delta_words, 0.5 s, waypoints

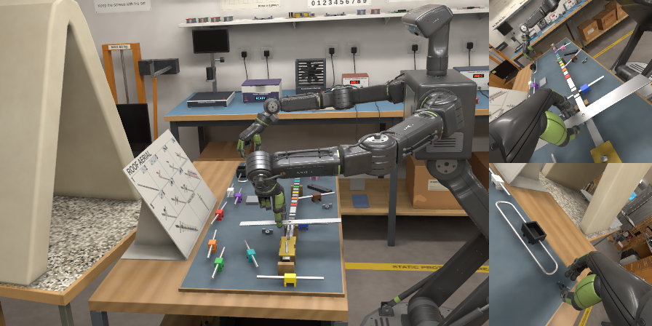R -10 637 2030, 0 100 0, -97 0 -23, 25, tips 15 27 125, 23 66 126, 6 67 125, -10 40 66, -21 39 60. L 66 599 1302, 11 99 -1, -14 1 -99, 19, tips 15 -29 124, 23 -63 126, 6 -63 125, -10 -42 56, -22 -42 51. Base. Camera 683, -2 31 95, 100 5 0

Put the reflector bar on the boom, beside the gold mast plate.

R right 1 up 1 tipaway 0 open 1t500500500i500500500m500500500r500500500l500500499 L down 13 near 1 tipaway 0 close 15t501480494i499511496m499507497r500499500l500500500 B500500500
